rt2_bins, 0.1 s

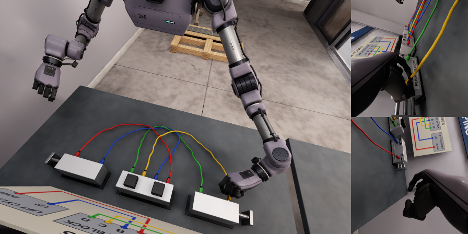R 437 -381 162, 47 -40 -79, 76 63 13, 11, tips 15 28 109, 23 65 110, 5 44 74, -11 40 66, -27 37 59. L 596 452 52, 64 -11 -76, -13 96 -25, 2, tips 16 -33 108, 22 -57 110, 5 -45 62, -12 -43 55, -28 -40 51. Base. Camera 778 227 700, -60 -8 -79, -24 97 9

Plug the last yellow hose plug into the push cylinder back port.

0 128 128 128 128 128 128 224 128 128 128 128 128 128 128 128 128 128 128 128 128 128 128 130 128 128 128 128 128 254 128 128 128 128 128 128 128 128 128 128 128 128 128 128 128 128 128 128
